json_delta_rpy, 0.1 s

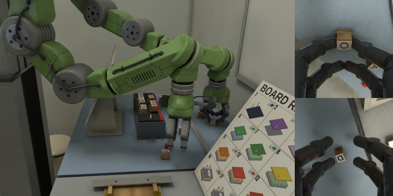R 419 -283 70, 0 0 -100, -34 -94 0, 28, tips 18 -22 147, 18 21 147, -18 22 147, -18 -22 147. L 616 -51 32, 14 27 -95, -88 47 0, 15, tips 19 15 146, 18 -16 146, -18 -6 143, -18 8 143. Base. Camera 259 -884 434, 11 93 -36, 99 -11 2

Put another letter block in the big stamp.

{"left": {"grip": 0.00, "thumb": {"thumb_x": 0.0, "thumb_y": 1.0, "thumb_z": 0.0}, "index": {"index_x": 0.0, "index_y": -1.1, "index_z": 0.1}, "middle": {"middle_x": 0.0, "middle_y": -1.3, "middle_z": 0.1}, "ring": {"ring_x": 0.0, "ring_y": 1.1, "ring_z": 0.1}}}
